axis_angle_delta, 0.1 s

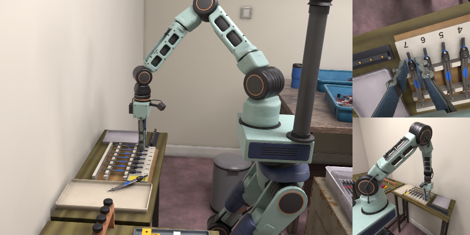R 467 -123 840, -1 0 -100, 2 100 0, 20. Base. Camera 300 1355 1471, 2 -94 -33, -100 -3 4

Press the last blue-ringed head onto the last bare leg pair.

gripper: 2.8
base: 0.0 0.0 0.0
